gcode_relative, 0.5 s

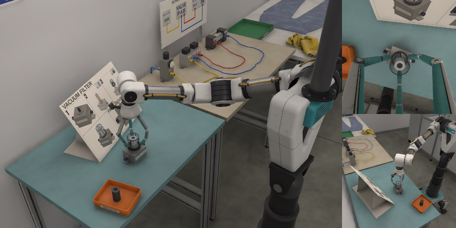R 630 160 87, 0 1 -100, -4 -100 -1, 57, tips 0 -34 199, 31 19 199, -29 19 199. Camera -331 882 1079, 58 -57 -58, -72 -70 -3

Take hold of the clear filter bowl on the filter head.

G91 G1 X-0.1 Y-0.7 Z0.6 A-0.2 B-0.1 C58.3 S60.9
M100 (thumb) 0.0 -1.0 1.0
M100 (index) 0.7 -0.3 1.0
M100 (middle) -0.9 0.0 1.0
